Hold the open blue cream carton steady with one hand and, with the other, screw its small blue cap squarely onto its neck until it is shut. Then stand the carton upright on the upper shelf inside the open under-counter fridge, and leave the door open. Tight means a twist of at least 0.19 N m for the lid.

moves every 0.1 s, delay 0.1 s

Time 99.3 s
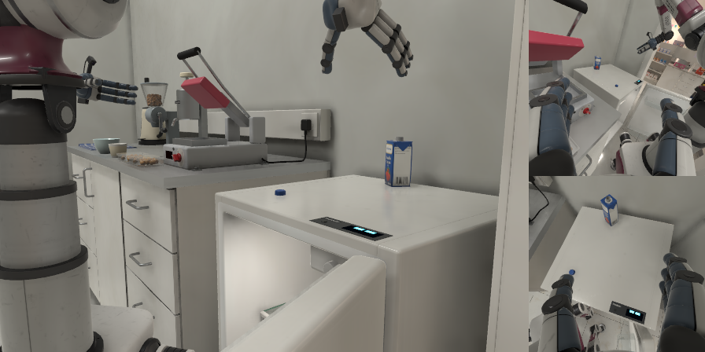C509 R546478436536575555583501445126t500425645i523574647m500574647r477574647e510388468 L388481547593510464466481408126t500576645i523426647m500426647r477426647e309412526

hold
Ri500503499r500503499
Ri500511495r500511495
Ri500517491r500517491
Ri500521487r500521487
Ri500516489r500516489
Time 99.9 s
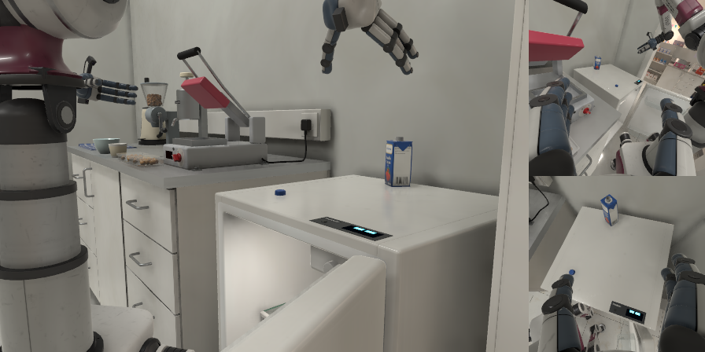C509 R546478436536575555583501445126t500425645i523589639m500574647r477589639e510388468 L388481547593510464466481408126t500576645i523426647m500426647r477426647e309412526

Ri500511492r500511492
Ri500507495r500507495
hold
Rt500501500i500502498m500499500r500502498
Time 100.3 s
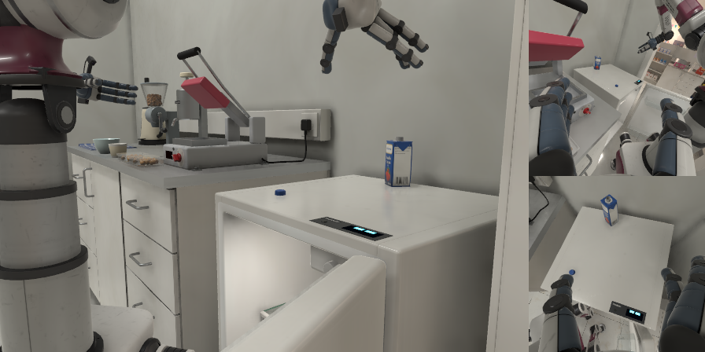C509 R546478437536575555583501445126t500424645i523601630m500574647r477601630e510388468 L388481547593510464466481408126t500576645i523426647m500426647r477426647e309412526

R501503501501500499500t500509500m500491500
R502508504502501498500t500512500m500488500
R504517508503503496500t500511500m500489500
R506526512505505494500t500509499m500490499
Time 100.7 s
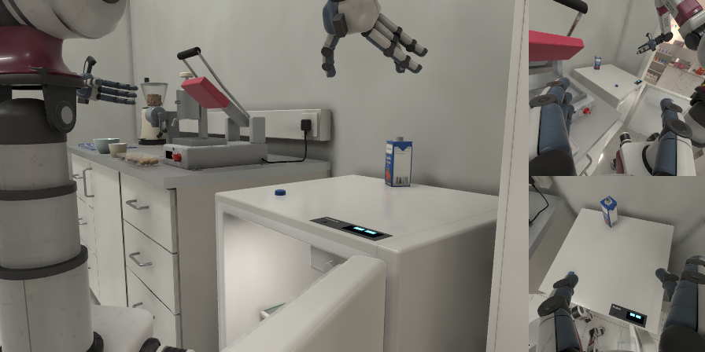C509 R547480438538573556583500444112t500434646i523598633m500563647r477598633e511388467 L388480547593510464466481408126t500576645i523426647m500426647r477426647e309412526

R508535516508506492500t500507499m500489499
R509542519509506491500t500506500m500489500
R507545522508508491500t500507500m500488500
R504544525507510492500t500507500m500487500
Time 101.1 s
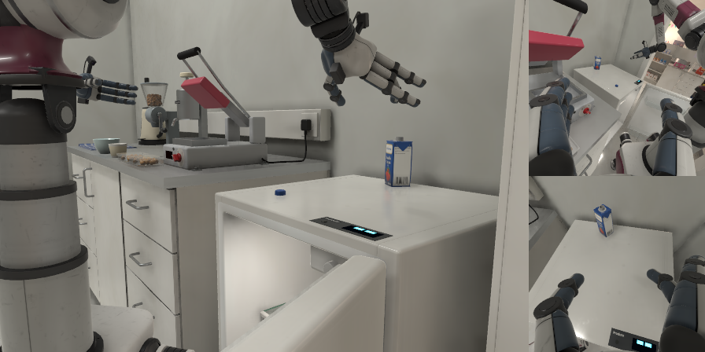C509 R551495445551561560578498437092t500441645i523598633m500551647r477598633e520394459 L388480547593510464466481408126t500576645i523426647m500426647r477426647e309412526

R498541528505511494500t500508500m500488500
R492539530502513497500t500509500m500488500
R487538531501514499500t500509500m500488500
R484537533500515501500t500509500m500495500
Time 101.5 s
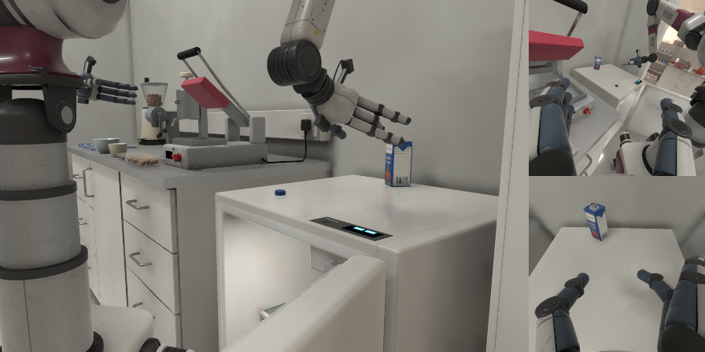C509 R549513457565554554565497424069t500450645i523598633m500536647r477598633e529406448 L388480547593510464466481408126t500576645i523426647m500426647r477426647e309412526

R482533532499514502500t500509500m500495500
R479528529499514504500t500509500
R475520525498513507500t500511500
R472512521497512510500t500507500m500499500e505526483
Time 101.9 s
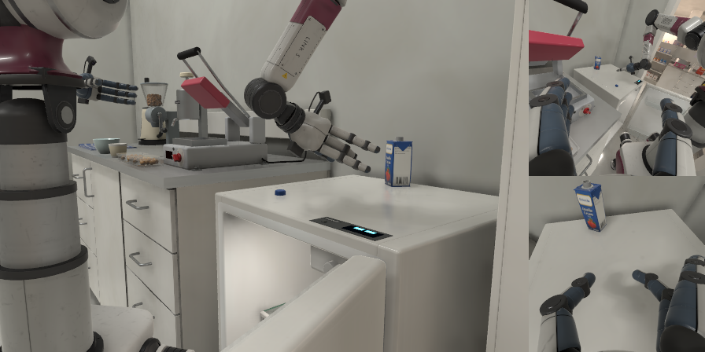C509 R540527471573558535545498411051t500461645i523598633m500530647r477598633e537426435 L388481547593510464466481408126t500576645i523426647m500426647r477426647e309412526

R469506518497511512500t500506499i500504497m500489498r500504497e503521488
R467503517498511513500i500505496m500499500r500505496e502518497
R466501516498511514500t500507498i500504497m500492498r500504497e500507514
R466501516497510514500t500503500i500502498m500505501r500502498
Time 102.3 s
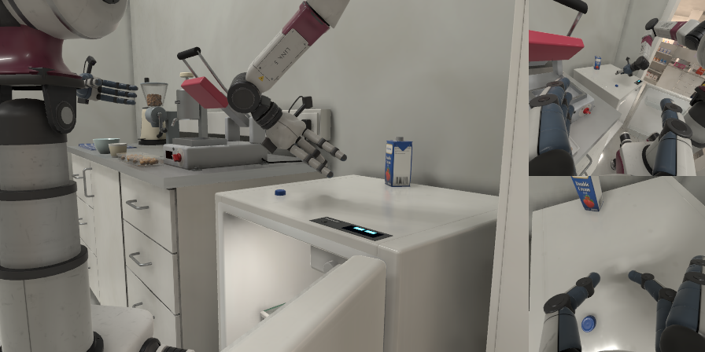C509 R526529477567572520529500404040t500467644i523601630m500525646r477601630e537433435 L388480547593510464466481408126t500576645i523426647m500426647r477426647e309412526

R467501517497510514500
R468502516498510514500m500505501
R471501513498509512500
R476501511498508510500
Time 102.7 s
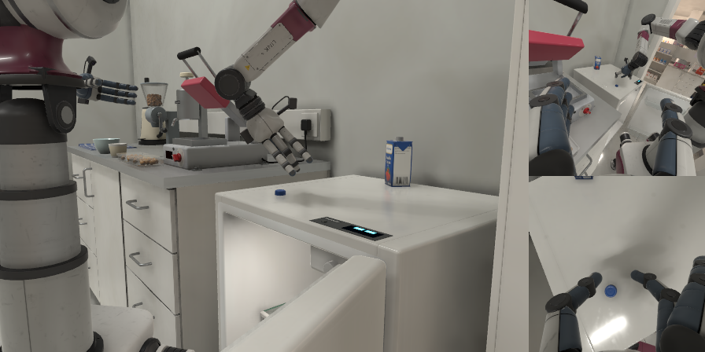C509 R514530482555583510516501401042t500469645i523602629m500528647r477602630e535430446 L388481547593510464466481408126t500576645i523426647m500426647r477426647e309412526

R485500508499505507500
R494500504
hold
R500500500500500500500
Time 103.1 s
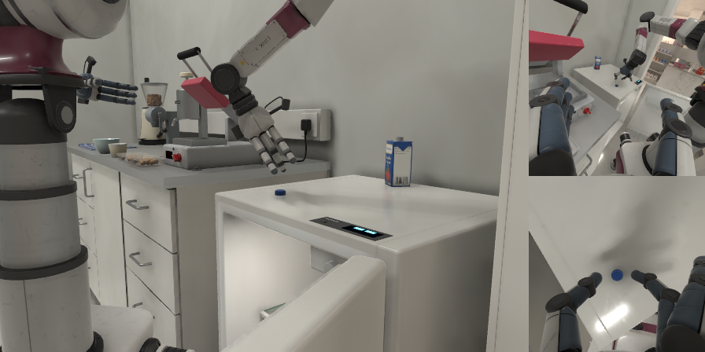C509 R509530484549587505510500401042t500469645i523602629m500529647r477602629e534429451 L388481547593510464466481408126t500576645i523426647m500426647r477426647e309412526

hold
Rm500499500
R501502500t500502500m500496499
R501505500t500506499i500497503m500490498r500497503
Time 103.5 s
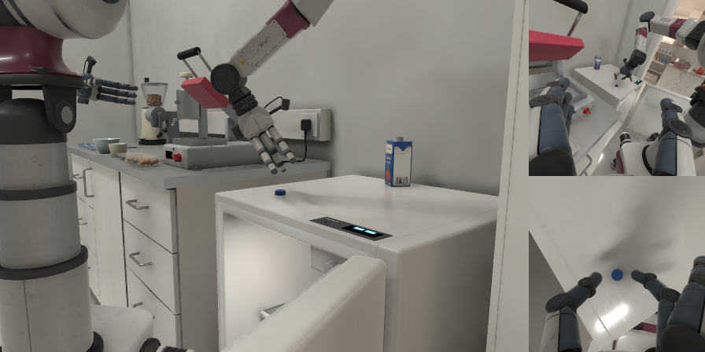C509 R508530484549587505510500401042t500469645i523602629m500528647r477602629e533429452 L388481547593510464466481408126t500576645i523426647m500426647r477426647e309412526

R500511500t500502500i500499500m500496500r500499500
R499517500i500501499m500503501r500501499
R499521499
R500522500i500504496r500504496
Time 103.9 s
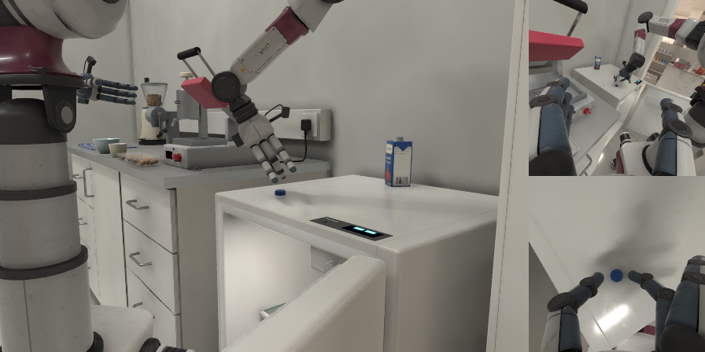C509 R509537484550587505510500401037t500472645i523600632m500526647r477600632e532432457 L388481547593510464466481408126t500576645i523426647m500426647r477426647e309412526

R499520500
R499517500
R499513499i500502498r500502498
R500508499
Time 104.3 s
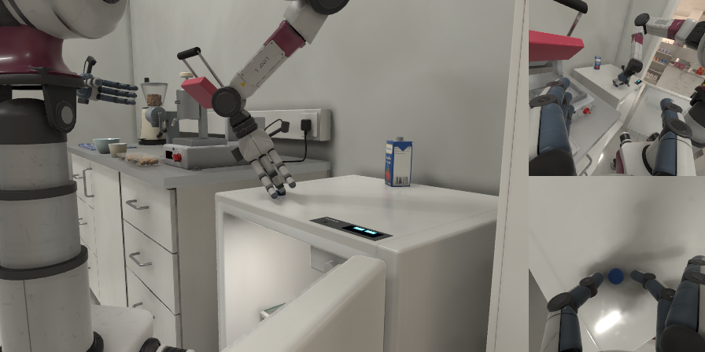C509 R508544484550587505510500401038t500471645i523600631m500527647r477600631e530435461 L388481547593510464466481408126t500576645i523426647m500426647r477426647e309412526

R501504500
hold
Rt500499501
hold
Rm500499500
R501503500t500504500m500495500
Rt500505500
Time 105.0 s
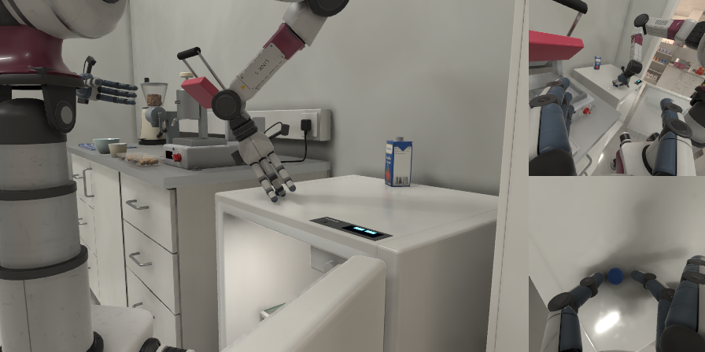C509 R508545484550587506510500401038t500472645i523599632m500528647r477599632e530436462 L388480547593510464466481408126t500576645i523426647m500426647r477426647e309412526

hold
Rt500505500m500495500
Rt500505500m500495500
R501503498t500505500m500495500
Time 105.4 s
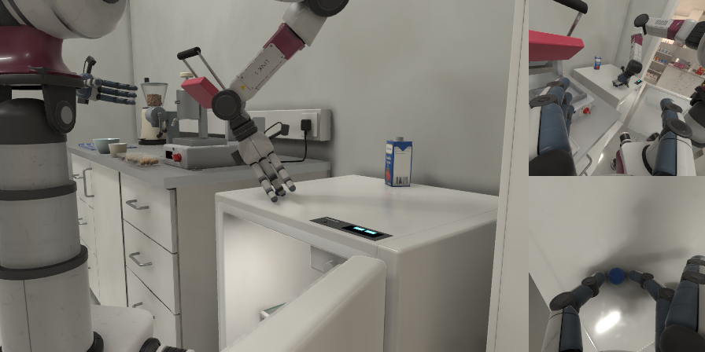C509 R508545485550587506510501401032t500474645i523599632m500524646r477599632e530436462 L388481547593510464466481408126t500576645i523426647m500426647r477426647e309412526

Rt500505500m500495500
Rt500505500m500495500
Rt500506500m500495500
Rt500503499m500497499
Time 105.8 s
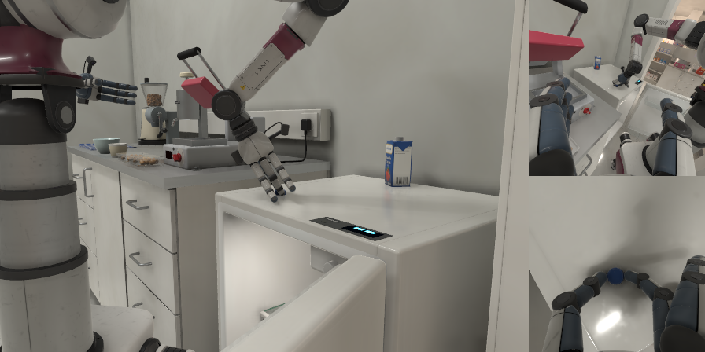C509 R508545485550587506511501401025t500476646i523599632m500518647r477599632e530436462 L388481547593510464466481408126t500576645i523426647m500426647r477426647e309412526

Rt500508497i500501499m500491496r500501499
Rt500512495i500498502m500484493r500498502
Rt500513495i500495504m500484493r500495504
Rt500513496i500494505m500485494r500494505
Ri500494504r500494504
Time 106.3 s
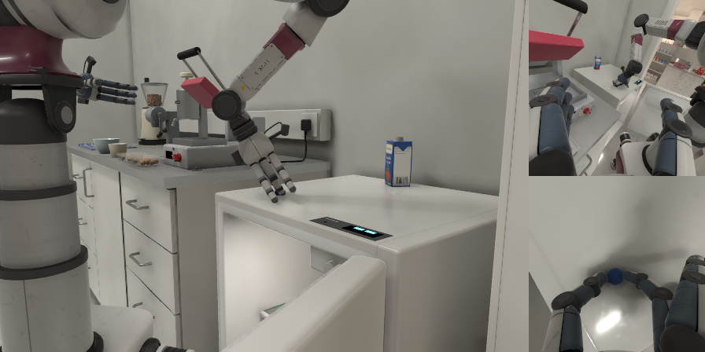C509 R508545485549587506510501401022t500477644i523597634m500516646r477597634e530436462 L388481547593510464466481408126t500576645i523426647m500426647r477426647e309412526

Ri500495504r500494504
hold
R501501499
R501497500
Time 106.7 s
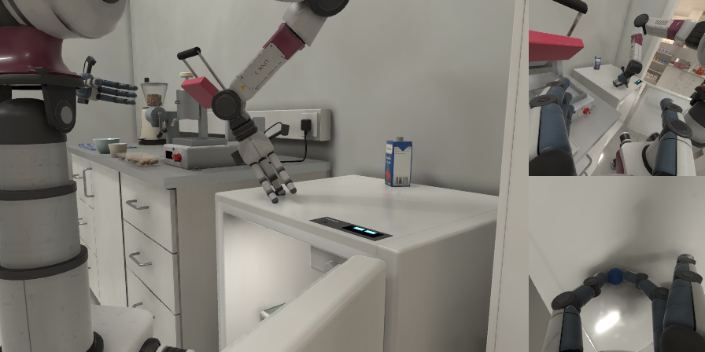C509 R508545484549587505510500401021t500477644i523589640m500516646r477592638e530436462 L388480547593510464466481408126t500576645i523426647m500426647r477426647e309412526

R503491502500501500500
R506484503500502500500
R514478506500504500500t500508498i500499501m500489497r500502499
R523475510500506500500t500505499m500494498
